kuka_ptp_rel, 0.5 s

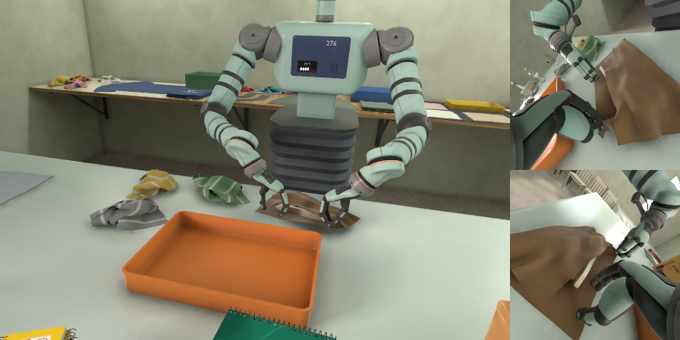R joints 31 25 -39 84 80 -70 -23, 447 -66 17, 1 2 -100, 25 97 2, 41, tips 13 11 104, 18 65 105, 3 65 105. L joints 40 19 -25 64 93 -90 -44, 501 103 36, 0 1 -100, 0 100 1, 0, tips 12 -38 102, 17 -47 105, 2 -45 104. Torso joints 298. Base. Camera 1283 77 470, -90 -22 -37, -25 97 3

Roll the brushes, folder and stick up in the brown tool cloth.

R: PTP_REL {A1 -0.50, A2 1.40, A3 0.39, A4 1.65, A5 0.88, A6 -0.64, A7 0.40}
R: GRIP(40.3)
R: SET_thumb({thumb_x -0.1, thumb_y 0.9, thumb_z 0.2})
